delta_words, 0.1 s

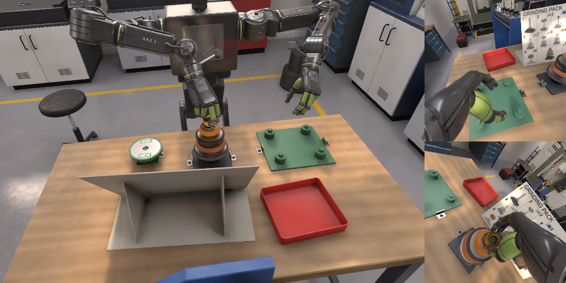R -32 528 722, -1 100 1, 48 1 -88, 32, tips 16 24 124, 24 70 125, 6 70 125, -10 43 56, -22 42 51. L 269 563 832, -46 88 -10, -21 -1 98, 62, tips 15 -8 125, 24 -85 125, 6 -85 125, -10 -40 66, -21 -39 60. Base. Camera 723, -3 66 75, 100 4 0

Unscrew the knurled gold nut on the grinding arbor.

R left 2 ccw 22 tipright 1 close 15t498523493i498487497m500489496r500500500l501499500 L right 0t500501500i500501500m500500500r500500501l500500500 B500500500
